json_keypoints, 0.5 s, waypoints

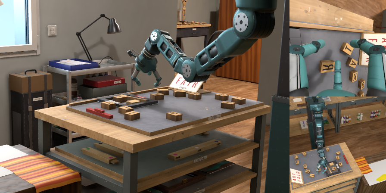R 707 -193 953, 36 -52 -78, -50 -81 31, 69, tips 0 -43 152, 37 21 152, -37 21 152. Base. Camera -729 1382 1347, 66 -72 -22, -73 -68 3
{"arm": {"points": [664.2, -131.1, 1046.0, 729.1, -157.4, 938.9, 684.8, -229.2, 966.4], "thumb": [0.0, -43.0, 152.0], "index": [36.6, 21.1, 152.2], "middle": [-37.0, 21.4, 152.5]}, "base": [0.0, 0.0, 0.000]}

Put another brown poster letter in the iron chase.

{"arm": {"points": [655.8, -229.1, 1041.7, 722.5, -231.9, 932.6, 704.3, -314.4, 959.6], "index": [36.7, 21.1, 152.1], "middle": [-37.0, 21.7, 152.4]}}
